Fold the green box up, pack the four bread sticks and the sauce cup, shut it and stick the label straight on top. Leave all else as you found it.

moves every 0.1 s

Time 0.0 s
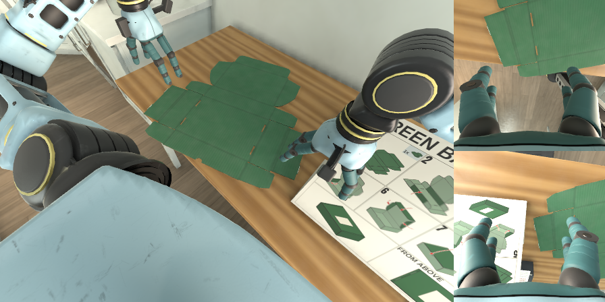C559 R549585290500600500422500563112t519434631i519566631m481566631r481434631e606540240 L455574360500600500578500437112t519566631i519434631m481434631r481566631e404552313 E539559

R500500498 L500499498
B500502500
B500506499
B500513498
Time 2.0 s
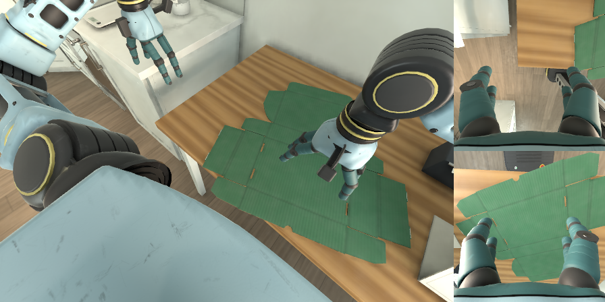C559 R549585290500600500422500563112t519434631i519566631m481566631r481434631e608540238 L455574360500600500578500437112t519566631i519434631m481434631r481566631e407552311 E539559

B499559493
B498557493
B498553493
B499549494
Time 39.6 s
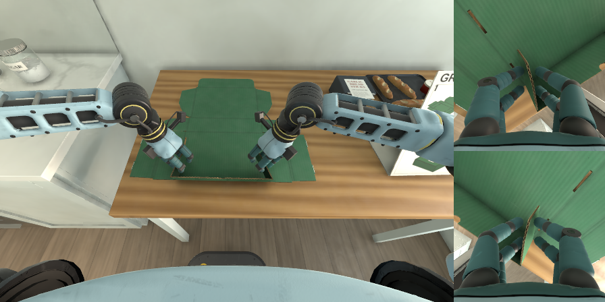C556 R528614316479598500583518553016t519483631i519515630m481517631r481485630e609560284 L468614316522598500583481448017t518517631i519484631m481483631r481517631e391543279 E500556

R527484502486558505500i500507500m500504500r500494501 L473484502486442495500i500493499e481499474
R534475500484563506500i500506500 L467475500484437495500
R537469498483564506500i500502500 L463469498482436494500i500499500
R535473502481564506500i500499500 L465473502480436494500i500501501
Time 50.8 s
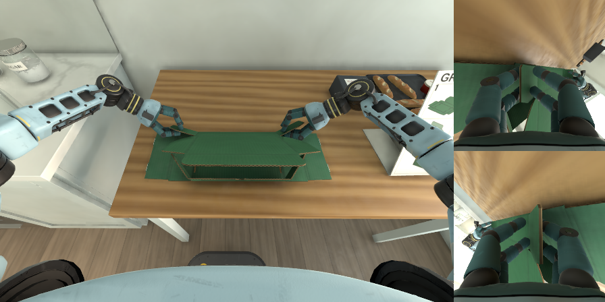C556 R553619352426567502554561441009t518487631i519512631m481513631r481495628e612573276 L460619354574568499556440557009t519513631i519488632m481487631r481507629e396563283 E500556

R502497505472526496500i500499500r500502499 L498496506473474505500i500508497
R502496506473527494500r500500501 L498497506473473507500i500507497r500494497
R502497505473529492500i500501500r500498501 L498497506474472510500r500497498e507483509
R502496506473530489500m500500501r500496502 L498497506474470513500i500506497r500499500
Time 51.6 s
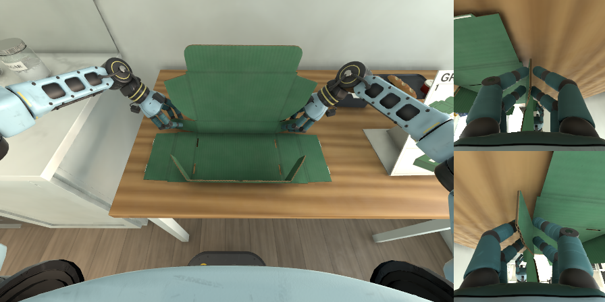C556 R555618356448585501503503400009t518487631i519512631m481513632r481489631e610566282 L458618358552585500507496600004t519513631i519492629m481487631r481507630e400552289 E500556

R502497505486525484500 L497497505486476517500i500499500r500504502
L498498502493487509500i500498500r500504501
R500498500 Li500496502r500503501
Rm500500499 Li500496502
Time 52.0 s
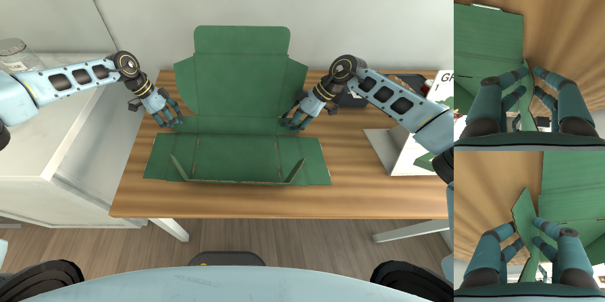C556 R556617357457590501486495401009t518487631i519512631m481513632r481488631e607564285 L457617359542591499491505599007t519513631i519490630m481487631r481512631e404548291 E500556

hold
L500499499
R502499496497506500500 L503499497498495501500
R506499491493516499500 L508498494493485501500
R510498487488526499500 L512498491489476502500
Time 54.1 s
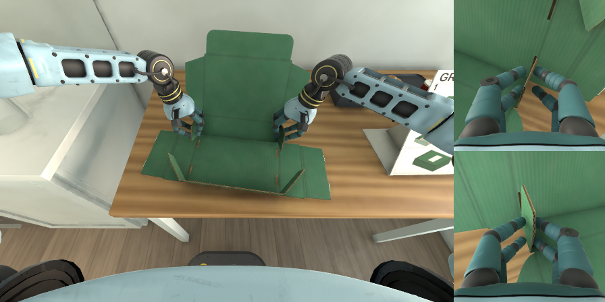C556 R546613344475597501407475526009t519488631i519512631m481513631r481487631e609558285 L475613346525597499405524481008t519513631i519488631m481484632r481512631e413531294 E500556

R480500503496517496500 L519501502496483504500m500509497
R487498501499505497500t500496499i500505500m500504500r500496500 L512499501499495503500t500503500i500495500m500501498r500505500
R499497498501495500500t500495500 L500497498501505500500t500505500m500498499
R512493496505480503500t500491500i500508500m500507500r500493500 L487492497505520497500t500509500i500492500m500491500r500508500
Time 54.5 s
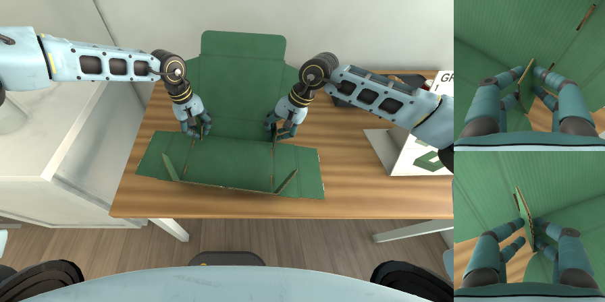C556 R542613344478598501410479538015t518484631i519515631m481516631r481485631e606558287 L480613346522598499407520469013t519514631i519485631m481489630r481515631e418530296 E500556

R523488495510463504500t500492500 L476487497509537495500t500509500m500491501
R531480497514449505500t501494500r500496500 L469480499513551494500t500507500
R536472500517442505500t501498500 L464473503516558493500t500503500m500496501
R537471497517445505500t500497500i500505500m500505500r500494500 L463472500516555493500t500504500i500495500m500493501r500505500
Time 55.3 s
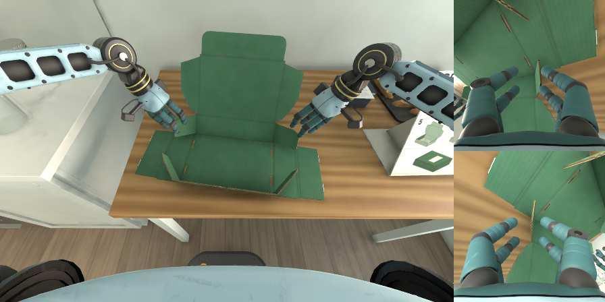C556 R560603339465594502422472444035t519474631i519525631m481525631r481475631e620556272 L461603342535594500427528562034t519526631i519475631m481475631r481525631e396535282 E500556

R524496473511473506500 L473496476510527493500
R518498480508480505500 L480497482507520495500
R511498488 L488498489
R505499494502494501500 L495499494502506499500
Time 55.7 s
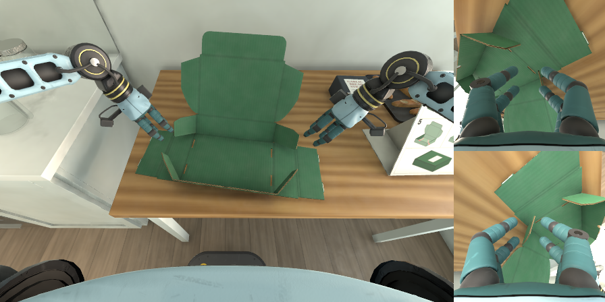C556 R567602332459591503440475424035t519474631i519525631m481525631r481475631e625555263 L454602337541591499446525580034t519526631i519475631m481475631r481525631e388539275 E500556

hold
hold
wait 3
Li500499500r500501500
R500500499 Lt500506502i500494502m500494502r500506502
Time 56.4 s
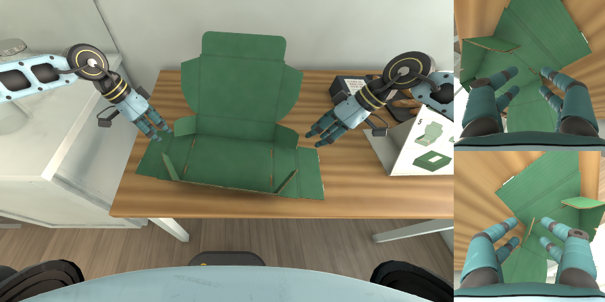C556 R567602332459591502441475423035t519474631i519525631m481525631r481475631e625555262 L453602336541591499448525582034t519526631i519475631m481475631r481525631e388539274 E500556

Lt500519503i500481503m500481503r500519503
Lt500532502i500468502m500468502r500532502
Lt500532498i500466498m500465498r500535498
Lt500523497i500474497
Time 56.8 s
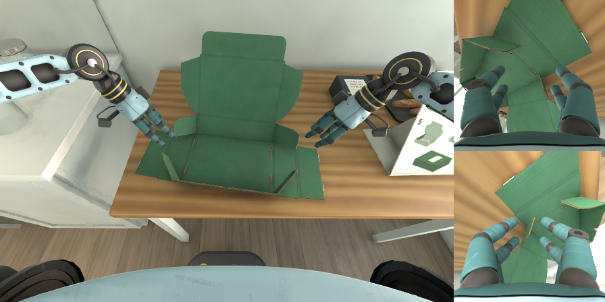C556 R567602332459591502441475423035t519474631i519525631m481525631r481475631e625555262 L453602336541591499448525582090t518555634i519448634m481448634r481552635e388539274 E500556

Li500486497m500486497
hold
hold
hold
Rt500494502i500506502m500506502r500494502
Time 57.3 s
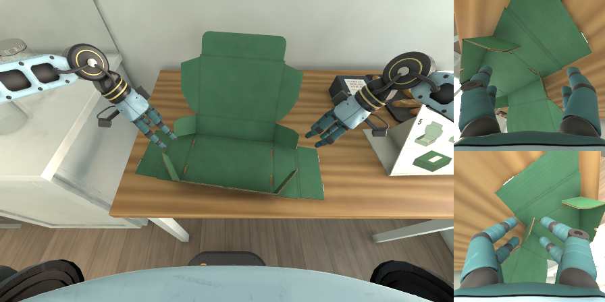C556 R567602332459591502441475423035t519474631i519525631m481525631r481475631e625555262 L453602336541591499448525582112t518566631i519435631m481434631r481565631e388539274 E500556

Rt500481503i500519503m500519503r500481503
Rt500468502i500532502m500532502r500468502
Rt500468498i500535498m500535498r500465498
Rt500477497
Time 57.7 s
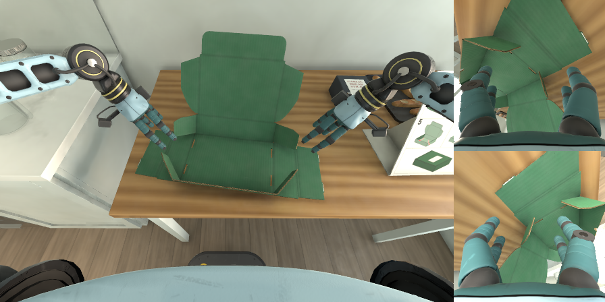C556 R567602332459591502441475423099t519441633i519557633m481557634r481443634e625555262 L453602336541591499448525582112t518566631i519435631m481434631r481565631e388539274 E500556

hold
hold
hold
R501503495496507502500t500506500i500494500m500494500r500505500 L496503499496495498500t500494500i500505500m500506500r500495500
R503507490492513505500t500512500i500488500m500488500r500512500 L491506499492491497500t500488500i500511500m500512500r500489500
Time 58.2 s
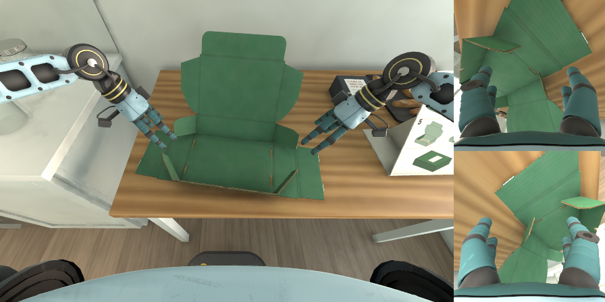C556 R567602331458591502440474424112t519435631i519564631m481564631r481436631e625555262 L453602336541591498447525581112t518565631i519435631m481435631r481565631e388539274 E500556

R505510486489519507500t500511500i500488500m500488500 L486510499489486495500t500489500i500511500r500489500
R505512485488523509500t500511500i500489500m500489500r500511500 L483512499487483494500t500489499i500510499m500510499r500489499
R506513484487524509500t500511500i500489500m500489500r500510500 L482514499485481494500t500489499i500510499m500510499r500490499
R506513483486525509500t500511497i500489496m500489496r500511497 L481515499484479493500t500489496i500511499m500511498r500489498
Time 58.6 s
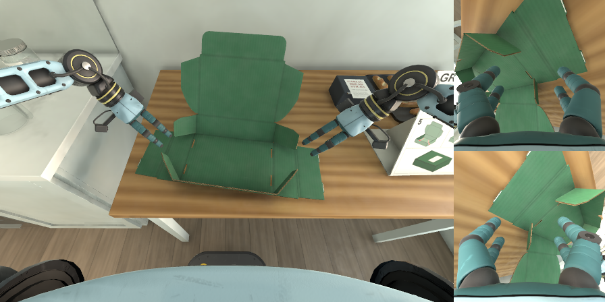C556 R569606327451587501428460443084t519450632i519550631m481550632r481449632e627555257 L449605336547588494436539567085t518550631i519448631m481449631r481551631e386542273 E500556

R506513483486525509500t500511491i500489491m500489491r500510493 L481515500484479493500t500487488i500512492m500512491r500488491
R506513483486525510500t500510488i500489487m500488487r500512487 L481515499484479493500t500493491i500513487m500513487r500487487
R506513483487525510500t500505491i500495491m500495491r500506491 L480515499484479493500t500495492i500506491m500506491r500494491
R506513482486525510500t500504494i500495493m500496493r500505492 L481515498484480493500t500497495i500505492m500505493r500495493
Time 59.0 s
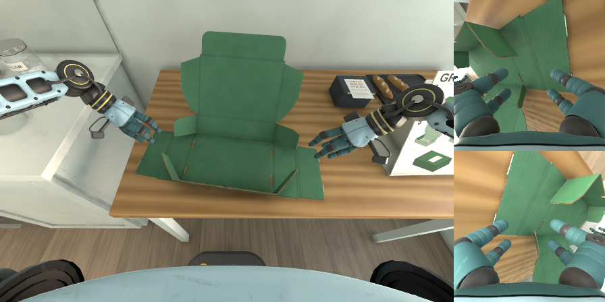C556 R570610322443582503421446471058t519463621i519537621m481537621r481463622e629554249 L443610336556582490427554542059t519538621i519463622m481463621r481537621e385545272 E500556

R506513483487524509500t500502499i500497499m500497499r500503500 L482514498486481494500t500495498i500506500m500506500r500494500
R505512484487523508500t500508498i500488497m500488497r500511498 L484512499487483494500t500498498i500502497m500502497r500498497
R505511486489521507500t500502499i500497499m500496499r500503499 L486510499489486495500t500495499i500507498m500507498r500493498e500502499
R504509488491517506500t500505498i500492498m500492498r500508497 L489508499491488496500t500501500i500498500m500497500r500503500e500503501
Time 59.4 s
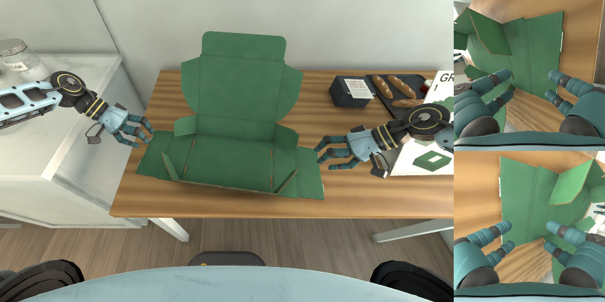C556 R572614317437577507423437500045t519469618i519530618m481530618r481469619e630552243 L438614336563577490426564519050t519533618i519467619m481467618r481533618e385548271 E500556

R503506491494511505500t500496499i500505499m500505499r500496498 L493505499t500502500i500498499m500498499r500502499
Ri500505500 Li500497499
Rt500496500m500506500 Lt500501500
R500500499499501500500
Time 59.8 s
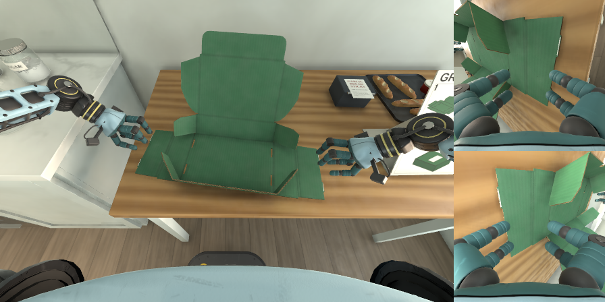C556 R573615316434575509426434511052t519466617i519534618m481533617r481466618e630551240 L436615336566575490426566511054t519535618i519465618m481465618r481535618e384548271 E500556

hold
hold
hold
R499509498501500500500 L500509499
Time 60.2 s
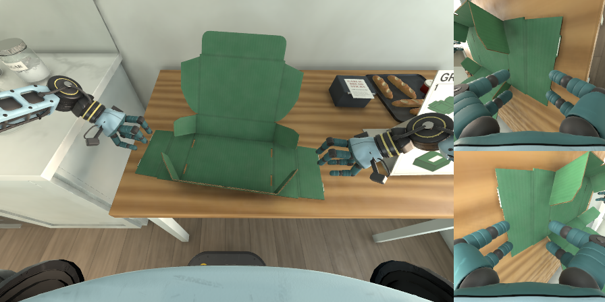C556 R573615316435575509426434511053t519465617i519534618m481534617r481465618e630551240 L436615336566575490426566511054t519535618i519465618m481465617r481535617e384548271 E500556

R499519498 L501518499
R499524499 L502523499
R497523500 L503522499
R494516500 L505516498
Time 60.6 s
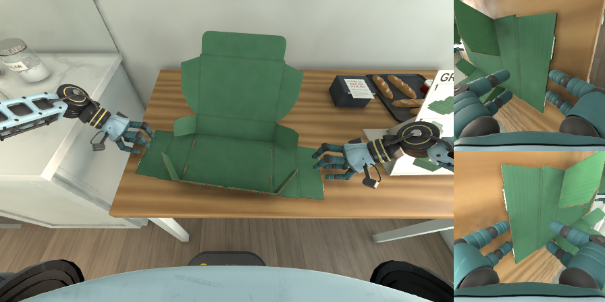C556 R572622316434575510426434511053t519465617i519535618m481534617r481465618e630552242 L437622336566575490426566511054t519535618i519465618m481465617r481535617e385550272 E500556

R491509500 L508509497500500500500
R489503500 L511504497
R488501501 L513502496
R490500501t500499501 L511501498
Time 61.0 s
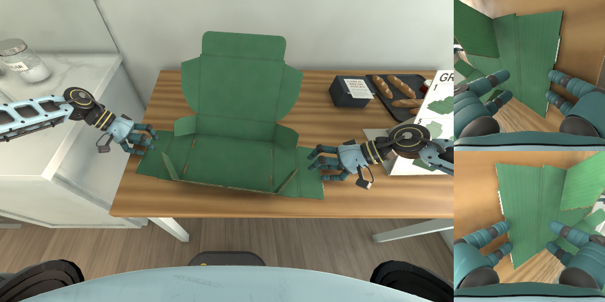C556 R570623316435575510425434511053t519466617i519535618m481534617r481466617e630554244 L439623336565575490425566511053t519534617i519465618m481465617r481534617e386550274 E500556

R491498501r500499501 L508499498r500501501
R492495501 L508495498t500501500r500501501
R492490501 L507490498
R491485500 L509485498
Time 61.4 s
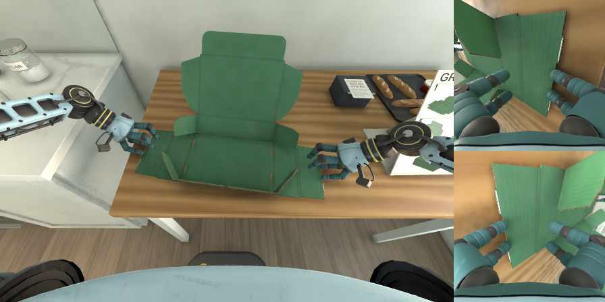C556 R569621316436576509425435511056t519463619i519535618m481534617r481463619e630553244 L440621335564576491425565511055t518537619i519465618m481465617r481537619e386550273 E500556

R489479500t499502499r500502499 L510479497r500498499
R486476500t499503498 L514476496t500498499
R482476501t500504498r500503498 L518476495t500497498r500497498
R478478502t500504498r500503498 L522478495
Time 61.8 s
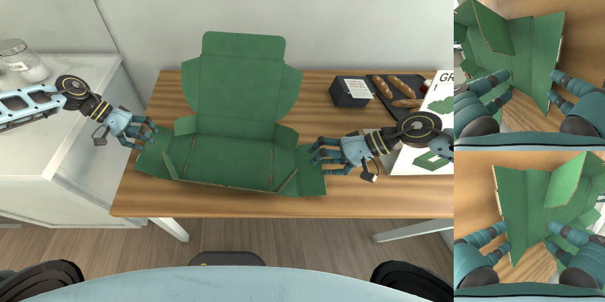C556 R567614317437577509424436511054t518464618i519535618m481534617r481465618e630552243 L442614336564577491424564511054t518536618i519465618m481465617r481536618e385547272 E500556

R474481503501500503500 L525481494r500497498
R471484503t500502499r500501499 L528484494
R471486503 L528487494e503494504
R479488502r500499501 L520489495r500501501e502493502
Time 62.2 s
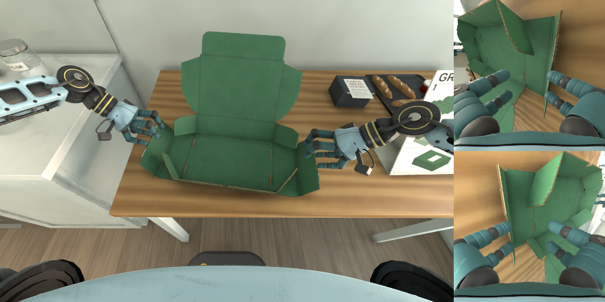C556 R560608318436576509424436511050t518468615i519535618m481534617r481468616e630553246 L449608335564576491425565511050t519532616i519465617m481465617r481532616e385545272 E500556

R491490500500501501500t500494506i500506506m500506506r500492508 L507491497499500499500t500507506i500495506m500495506r500508508e501495501
R506494498499501494500t499485517i500511513m500511513r500485517 L493495499500500506500t501516517i500490513m500490513r500515517
R521499496498500486500t500486517r500485517 L479499501502500515500t501515517r500515517
R539508493497500478500t501491513m500506508r500488512 L461509504503500522500t501509512i500494508m500494508r500511513
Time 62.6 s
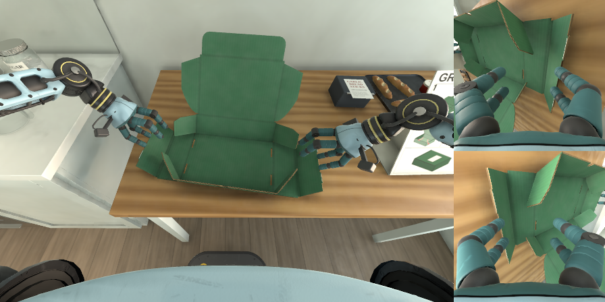C556 R563606317443582508419443512075t518453632i519545629m481545629r481454631e630552246 L446606335557582491419558512076t519548632i519456629m481456629r481546631e385542272 E500556

R555515492497500474500t501500506r500497504 L445516508504500526500t501499505r500503504
R566516489496501470500t501502499r500502499 L433517510505500529500t500497500r500498500e498497496
R566519488496501469500t500502497 L433519508505500531500t499498498m500500501r500497498e499499498
R555522489496501472500r500502498 L445521506504500528500t499499497r500498498e500504501
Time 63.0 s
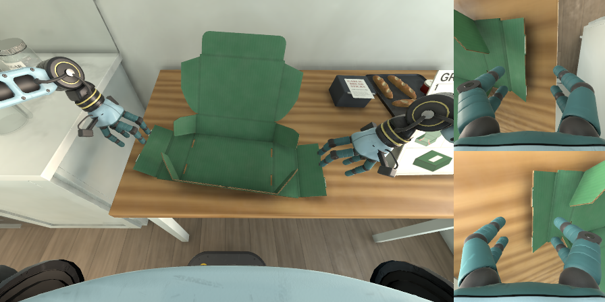C556 R582612314470595505406470513074t519455632i519546631m481546631r481454632e630551242 L426612337530595495406530514074t519545633i519455631m481455631r481546633e385541270 E500556

R541524493496501478500 L459523505503500523500r500499498e501506503
R525518496497500485500r500500499 L475518504
L487511502502500508500
R506504498500500496500
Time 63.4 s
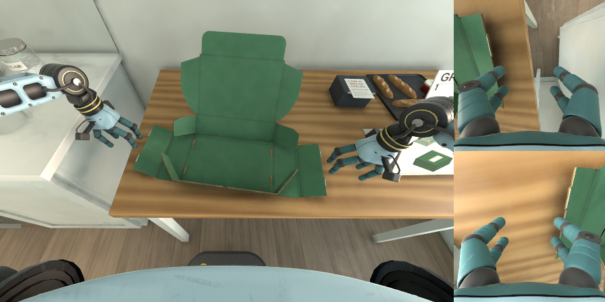C556 R591618313485599502402485514074t519455632i519546631m481546631r481455631e630551242 L418618338515599497402515515074t519545631i519455631m481455631r481545631e385543270 E500556

R502501498
hold
hold
R497508501498500490500 L502507498501499511500
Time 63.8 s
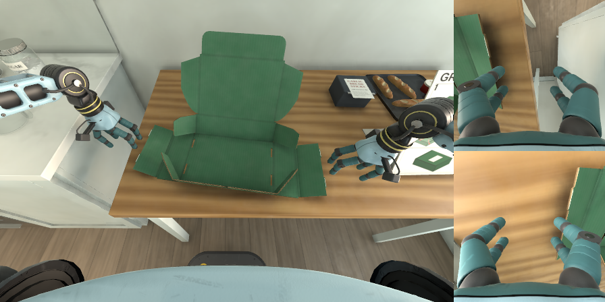C556 R591618313487599502402486514074t519455632i519546631m481546631r481455631e630551242 L418618339514599498402514515074t519545631i519455631m481455631r481545631e385543270 E500556

R494514502496500481500 L505514498502499520500
R490515503497500481500e494513533 L509514497503499519500e510500515
R488510503499500489500 L512510498502500511500e506505510
R487503502501500500500 L513503497501500499500e501507503
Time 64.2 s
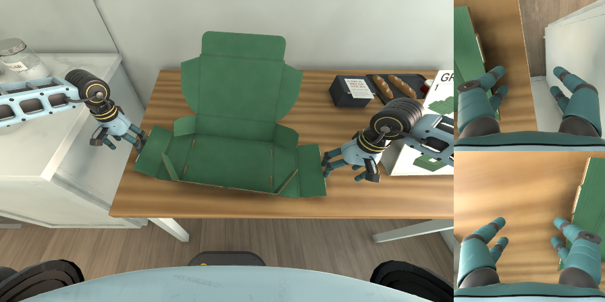C556 R588622313503600499401503514074t519455632i519546631m481546631r481455631e629555250 L420622338496600500401496514074t519545631i519455631m481455631r481545631e387543274 E500556

R487498500502500509500t500502497i500495494m500495494r500504495 L512498497499500490500t500497497i500505494m500504495r500496494
R486496500502500515500t500509487i500494491m500494491r500505493 L513496496498500485500t500495493i500506491m500505492r500495492
R483496501503500518500t500505492i500497491m500496491r500506491 L516496496498500482500t500495491i500503491m500503491r500494491
R478495503503500520500t500504491i500497491m500497491r500505491 L523495496497500480500t500496491i500503491m500503491r500495491
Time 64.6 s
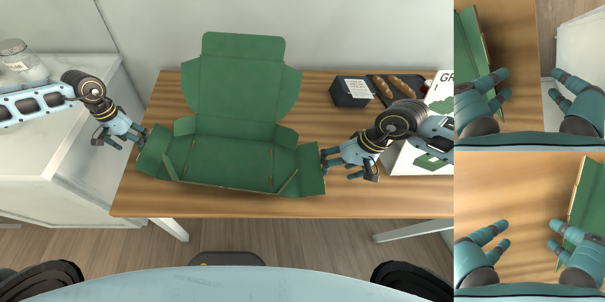C556 R584622314488599502402488514058t519462623i519537622m481537623r481461624e629554249 L425621337512599498402512514060t519539624i519463623m481463623r481539623e386545273 E500556

R470494504504500523500t500502496i500499496m500498496r500505494 L530494495497500477500t500495492i500503494m500502493r500495493
R463492505504500527500t500503498i500498500m500498500r500504500 L537493494496500473500t500498500i500502499m500501499r500496499
R457490506505500529500t500506498i500495499m500495499r500508499 L542490493496500471500t500495499i500506498m500505498r500492498
R452485507504500527500t500507498i500492498m500492498r500510498 L548485493496500473500t500499499i500498500m500498499r500499499
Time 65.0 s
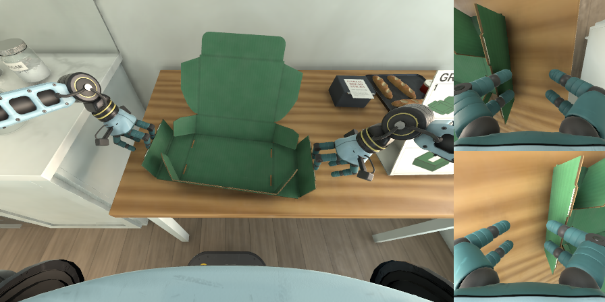C556 R572619316461592505409460513048t519467619i519531619m481531619r481467621e629553247 L437619336539592494409540513049t519535620i519469618m481469619r481533619e385547272 E500556

R448479508504500522500 L552479492497500478500t500499497i500497499
R447475508503500515500t500504498i500496498m500496498r500505497 L554475492498500485500t500501498i500495499m500494499r500503499
R449476507t500495500i500510500m500510500r500493499 L552476492499500491500i500496499m500495499
R453480506500500501500i500514501m500513501r500492499 L546480492500500498500i500496500e509488512
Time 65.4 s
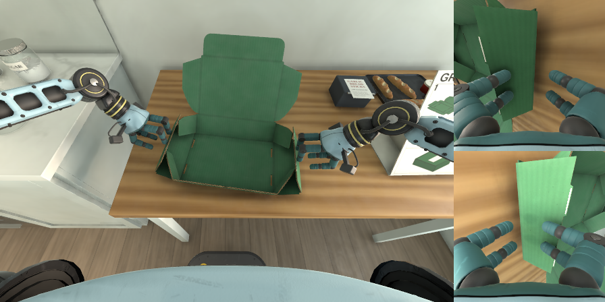C556 R555611319447584508417446512043t519468617i519527616m481527616r481470618e629555251 L454611333553584492417554512052t519535618i519466617m481467617r481535618e386548273 E500556

R459486505499500495500i500515501m500515501 L540486493501500505500i500496501e513486517
R467493504498500489500i500512501m500512501 L531493494502500511500i500495501m500495501
R476498503498500486500i500509501 L523498495502500515500
R486504501498500486500m500508500 L514504497502500514500m500495501
